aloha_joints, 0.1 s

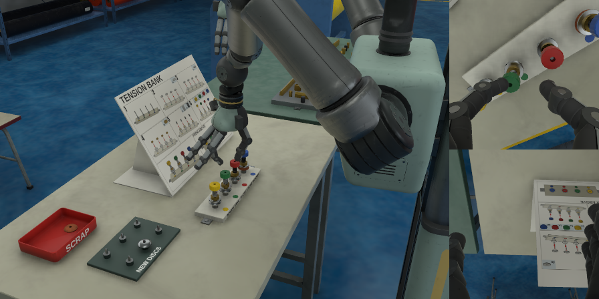R joints -26 146 27 84 -82 50 25, 528 -399 304, 0 0 -100, 0 100 0, 126, tips 0 -75 145, 23 74 147, 0 74 147, -23 74 147. L joints 139 1 -125 116 -41 29 -113, 416 -10 114, 3 2 -100, -72 -70 -4, 33, tips 0 26 145, 23 -102 129, 0 -25 147, -23 -98 133. Torso joints 671. Base. Camera 89 1028 701, 27 -84 -46, -95 -30 -1
[2.425, 0.015, -2.189, 2.031, -0.723, 0.514, -1.974, 0.26, 0.000, 0.026, 0.145, 0.023, -0.102, 0.129, 0.000, -0.025, 0.147, -0.023, -0.098, 0.133, -0.456, 2.556, 0.472, 1.468, -1.432, 0.865, 0.432, 1.00, 0.000, -0.075, 0.145, 0.023, 0.074, 0.147, 0.000, 0.074, 0.147, -0.023, 0.074, 0.147, 0.671, 0.000, 0.000, 0.000]

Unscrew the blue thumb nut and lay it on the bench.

[2.443, -0.110, -2.162, 1.937, -0.665, 0.564, -2.136, 0.26, 0.000, 0.026, 0.145, 0.023, -0.102, 0.129, 0.000, -0.025, 0.147, -0.023, -0.101, 0.130, -0.456, 2.557, 0.471, 1.465, -1.433, 0.867, 0.430, 1.00, 0.000, -0.075, 0.145, 0.023, 0.074, 0.147, 0.000, 0.074, 0.147, -0.023, 0.074, 0.147, 0.670, 0.000, 0.000, 0.000]
